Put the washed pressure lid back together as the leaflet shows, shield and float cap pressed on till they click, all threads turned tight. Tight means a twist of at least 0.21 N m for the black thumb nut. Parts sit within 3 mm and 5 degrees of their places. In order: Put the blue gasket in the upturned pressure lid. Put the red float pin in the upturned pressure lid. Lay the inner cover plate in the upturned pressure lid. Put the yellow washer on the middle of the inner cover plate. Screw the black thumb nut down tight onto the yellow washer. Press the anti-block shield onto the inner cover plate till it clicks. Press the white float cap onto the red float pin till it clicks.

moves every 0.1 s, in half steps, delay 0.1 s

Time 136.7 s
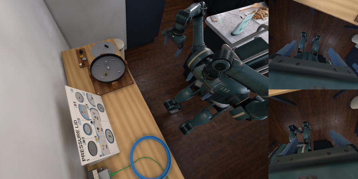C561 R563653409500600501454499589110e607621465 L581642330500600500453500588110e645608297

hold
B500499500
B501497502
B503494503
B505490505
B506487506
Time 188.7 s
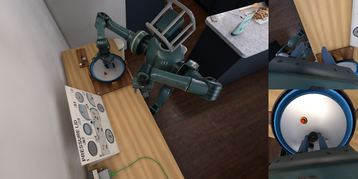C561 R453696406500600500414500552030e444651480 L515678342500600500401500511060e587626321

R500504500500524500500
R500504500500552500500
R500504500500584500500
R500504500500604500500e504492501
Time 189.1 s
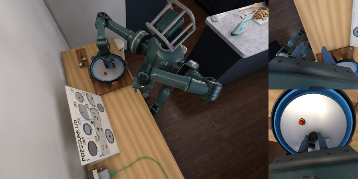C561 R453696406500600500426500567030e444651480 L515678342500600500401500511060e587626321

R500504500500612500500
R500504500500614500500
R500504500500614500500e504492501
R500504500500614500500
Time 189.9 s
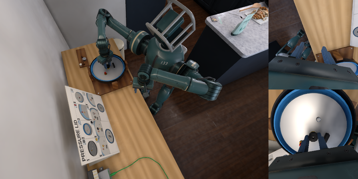C561 R453696406500600501571500570030e447645481 L515678342500600500401500511060e587626321

R500504500500614498500
R500504500500612500500
R500504500500614500500e508486500
R502504500500612498500
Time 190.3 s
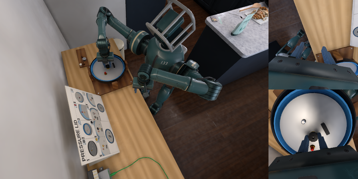C561 R453696406500600501600500495030e449642481 L515678342500600500401500511060e587626321

R500504500500614498500
R500504500500614500500
R500504500500614500500e512482499
R500504500500614498500
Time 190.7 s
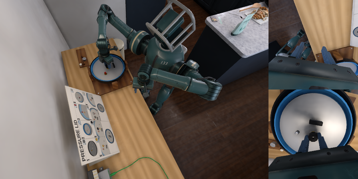C561 R453697406500600501564501423030e451638481 L515678342500600500401500511060e587626321

R500504500500614498500
R500504500500614500500e518474498
R500504500500614500500
R500504500500614498500
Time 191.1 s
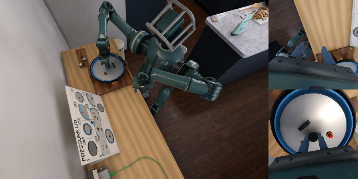C561 R453697405500600501487501401030e455633480 L515678342500600500401500511060e587626321

R500504500500612498500e524470496
R500504500500614500500
R500504500500614500500e529466491
R500504500500590500500
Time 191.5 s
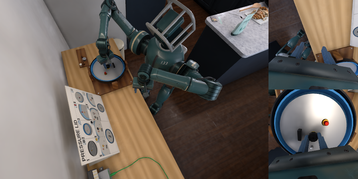C561 R453697405500600501418501443030e460626479 L515678342500600500401500511060e587626321

R500504500500544500500
hold
hold
R500504500500500500510
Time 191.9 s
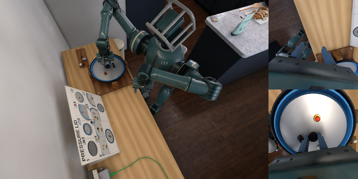C561 R453697405500600501402500480030e463622478 L515678342500600500401500511060e587626321

hold
hold
hold
R500498500500498500500
R500498500500484500500
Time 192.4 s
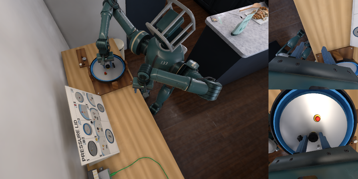C561 R453697405500600501402500480040e463622478 L515678342500600500401500511060e587626321

R500496500498464500500
R500498500498432500500
R500500500500404500500
R500500500500392500500e469538508
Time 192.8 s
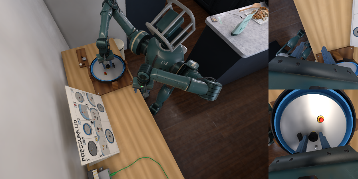C561 R453696405500600500411500454040e461625479 L515678342500600500401500511060e587626321

R500500500500388500500
R500500500500390502500
R500500500500388502500
R500500500500388500500e476532504
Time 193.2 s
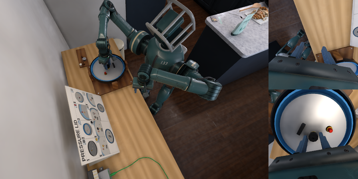C561 R453696405500600501472501404040e455632480 L515678342500600500401500511060e587626321

R500500500500390500500
R500500500500390500500
R500500500500390500500
R500502500500390500500e486524501
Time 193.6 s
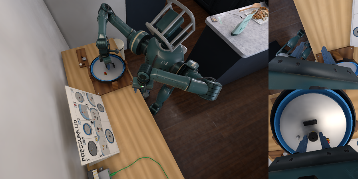C561 R454696405500600501552501414040e451638481 L515678342500600500401500511060e587626321

R500500500500388500500
R500500500500388500500
R500500500500388500500
R500500500500390500500e487520499
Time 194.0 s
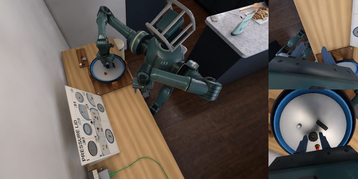C561 R453696405500600501598500480040e449642481 L515678342500600500401500511060e587626321

R500500500500390500500
R500500500500390500500
R500500500500388500500
R500500500500390500500e492516500
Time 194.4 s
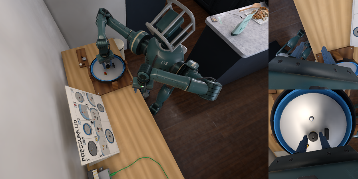C561 R454696405500600501582499558040e447645480 L515678342500600500401500511060e587626321

R500500500500388500500
R500500500500390500500
R500500500500390500500
R500500500500390500500e491516498
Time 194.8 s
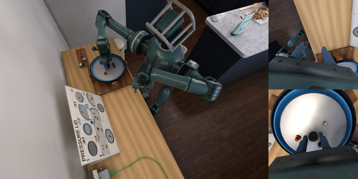C561 R454696405500600501513499599040e445648480 L515678342500600500401500511060e587626321

R500500500500388500500
R500502500500388500500
R500500500500396500500
R500500500500434500500
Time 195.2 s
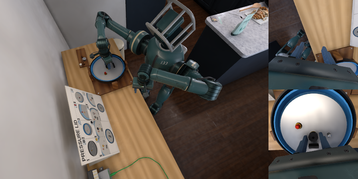C561 R454697406500600500436500577040e444650480 L515678342500600500401500511060e587625321

hold
hold
R500500500500500500460
hold
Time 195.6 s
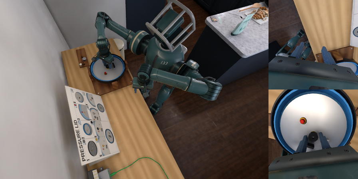C561 R454697406500600500417500555040e444651480 L515678342500600500401500511060e587626321

hold
hold
R500500500500504500500
R500502500500518500500e498506500
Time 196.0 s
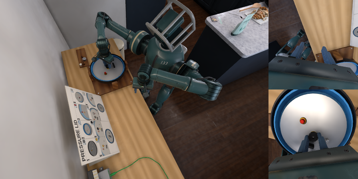C561 R454697406500600500416500555030e444651480 L515678342500600500401500511060e587626321

R500504500500536500500
R500504500500568500500
R500504500500596500500
R500504500500608500500e504492499
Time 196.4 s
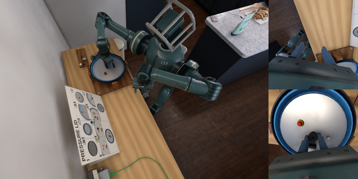C561 R454697406500600500435500576030e444651480 L515678342500600500401500511060e587626321

R500504500500610500500
R500504500500612500500
R500504500500612498500
R500504500500612498500e504492499
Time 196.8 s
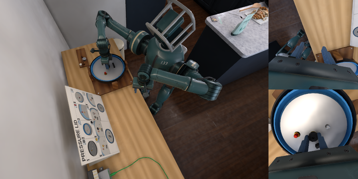C561 R453697406500600500509500600030e445648480 L515678342500600500401500511060e587626321

R500504500500612498500
R500504500500614498500
R500504500500612498500e506490501
R500504500500612498500
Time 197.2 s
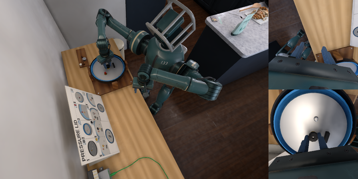C561 R453697406500600501580500560030e447645481 L515678342500600500401500511060e587625321

R500504500500612498500
R500504500500612498500e508488500
R500504500500612498500
R500504500500612498500
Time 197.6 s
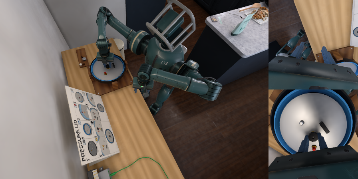C561 R453697406500600501599500483030e448642481 L515678342500600500401500511060e587626321

R500504500500612498500e511484501
R500502500500612498500
R500502500500612498500
R500502500500614498500e513480501
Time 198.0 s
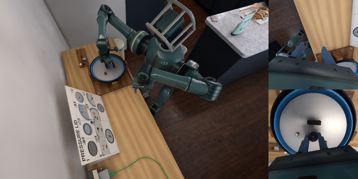C561 R453697405500600501555501417030e451638481 L515678342500600500401500511060e587626321

R500502500500612498500
R500502500500610498500
R500502500500612498500e518476500
R500502500500612500500
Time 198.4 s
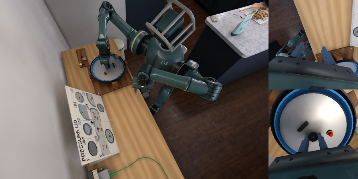C561 R453697405500600501476501403030e455633480 L515678342500600500401500511060e587626321

R500502500500610500500
R500502500500610500500e526470496
R500502500500604500500
R500502500500566500500
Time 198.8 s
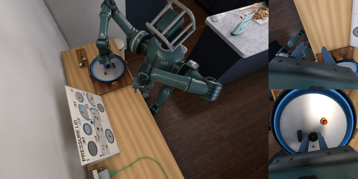C561 R453697405500600501412501452030e460626479 L515678342500600500401500511060e587626321

hold
hold
hold
R500502500500500500510
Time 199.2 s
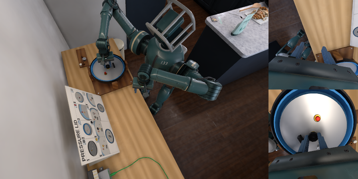C561 R453697405500600501402500479030e462623478 L515678342500600500401500511060e587626321

hold
hold
hold
R500500500498490500500
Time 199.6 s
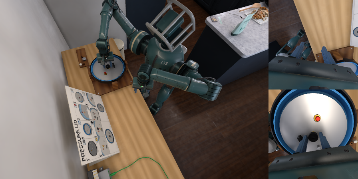C561 R453697405500600501402500480040e462623478 L515678342500600500401500511060e587626321

R500498500498474500500
R500498500500448500500
R500498500500416500500
R500500498500396500500e469536508
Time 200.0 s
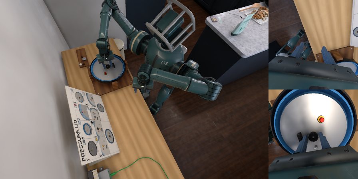C561 R454697405500600501412501453040e461625479 L515678342500600500401500511060e587626321

R500500500500388502500
R500500500500386502500
R500500500500388500500
R500500500500390500500e478532503
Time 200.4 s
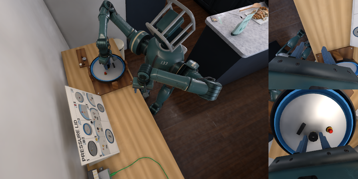C561 R454697405500600501475501403040e455632480 L515678342500600500401500511060e587626321

R500500500500388500500
R500500500500388500500
R500500500500388500500
R500500500500390500500
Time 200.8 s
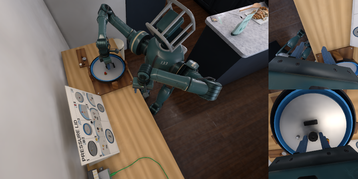C561 R454697405500600501554501416040e451638481 L515678342500600500401500511060e587626321

R500500500500388500500e484524500
R500500500500388500500
R500502500500388500500
R500500500500388500500
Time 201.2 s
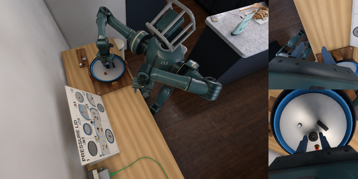C561 R453697406500600501599500483040e448642481 L515678342500600500401500511060e587626321

R500500500500388500500e490520500
R500500500500388500500
R500500500500388500500
R500500500500388500500
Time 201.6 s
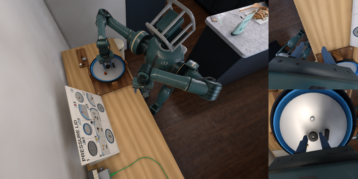C561 R453697405500600501579500561040e446646480 L515678342500600500401500511060e587626321

R500500500500388500500e491516498
R500500500500388500500
R500500500500390500500
R500500500500412500500
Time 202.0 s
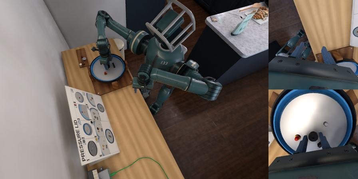C561 R454697406500600501508499600040e445648480 L515678342500600500401500511060e587626321

R500500500500458500500
hold
hold
R500500500500500500460
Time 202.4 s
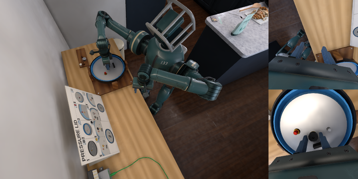C561 R454697406500600501479500598040e445649480 L515678342500600500401500511060e587626321

hold
hold
hold
R500500500500508500500
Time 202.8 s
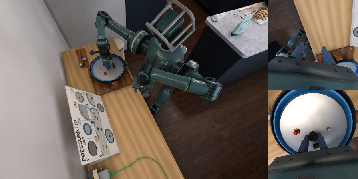C561 R454697406500600501479500598030e445649480 L515678342500600500401500511060e587626321

R500502500500524500500
R500504500500552500500e500500500
R500504500500580500500
R500504500500598500500
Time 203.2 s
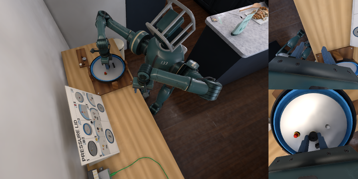C561 R454697406500600501506500600030e445649480 L515678342500600500401500511060e587626321

R500504500500604500500e504492501
R500504500500604498500
R500504500500606498500
R500504500500606500500
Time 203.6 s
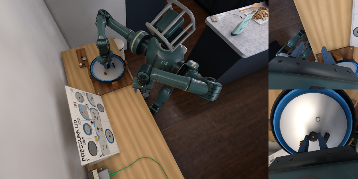C561 R454697405500600501573500568030e446647480 L515678342500600500401500511060e587626321

R500504500500606500500e504490501
R500502500500606500500
R500502500500606500500
R500502500500606500500
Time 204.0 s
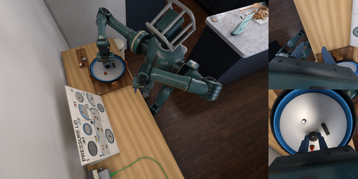C561 R453697405500600501600500498030e447644481 L515678342500600500401500511060e587625321

R500502500500606500500e509488502
R500502500500604500500
R500502500500604500500
R500502500500604498500e511484501
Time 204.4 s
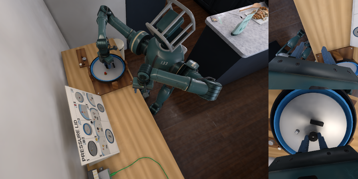C561 R453697405500600501570501428030e450640481 L515678342500600500401500511060e587626321

R502502500500606498500
R502502500500582500500
R500502500500542500500
hold
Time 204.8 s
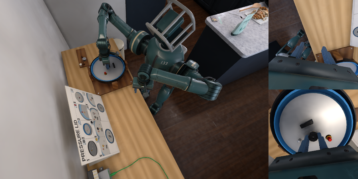C561 R454697405500600501514501401030e452636481 L515678342500600500401500511060e587626321

hold
R500502500500504500512
hold
hold
